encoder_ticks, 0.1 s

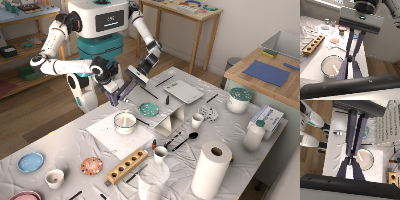R joints 62 50 -52 89 -90 96 -57, 492 -250 140, -4 33 -94, 100 2 -4, 19. L joints 54 -1 -53 71 -102 63 163, 492 -217 157, -2 -83 -56, -91 -22 35, 15. Torso joints 338. Base. Camera 1276 -854 903, -54 60 -60, 70 71 8
2755,2620,1451,3062,1022,3140,1405,19,2668,2038,1443,2860,884,2760,3901,15,338,0,0,2048

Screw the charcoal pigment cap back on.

2756,2618,1452,3062,1024,3140,1406,10,2668,2038,1441,2860,882,2758,3903,6,338,0,0,2048
